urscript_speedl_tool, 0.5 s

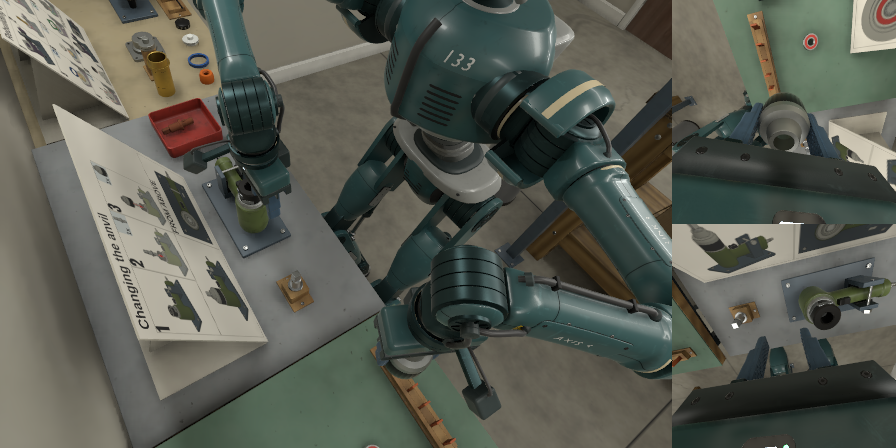R -55 557 402, 7 100 5, -55 -1 84, 45. L 153 523 146, 1 100 0, -99 1 -14, 58. Base. Camera 737, 9 83 54, 99 -11 0

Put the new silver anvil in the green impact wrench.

speedl(in_tool([0.008, -0.172, 0.118, 0.01, 0.15, 0.00]), a=5) # right
rq_move(151) # right
speedl(in_tool([0.000, 0.000, 0.000, 0.00, 0.00, 0.00]), a=5) # left
rq_move(145) # left
set_base([0.000, 0.000, 0.000])
